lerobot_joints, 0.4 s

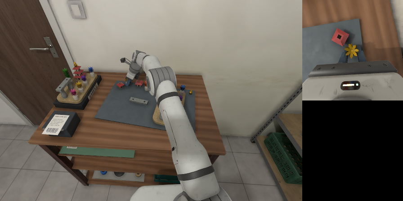R joints -14 65 46 24 59 -68, 803 266 28, 12 39 -91, 95 -31 0, 26. Torso joints 437. Camera 5 146 651, 71 -3 -71, -5 -100 0
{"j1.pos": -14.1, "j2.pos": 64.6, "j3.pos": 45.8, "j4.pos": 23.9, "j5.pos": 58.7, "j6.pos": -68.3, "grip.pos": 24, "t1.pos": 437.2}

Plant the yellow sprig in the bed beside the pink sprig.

{"j1.pos": -14.0, "j2.pos": 61.9, "j3.pos": 45.6, "j4.pos": 23.3, "j5.pos": 61.3, "j6.pos": -67.1, "grip.pos": 0, "t1.pos": 437.3}
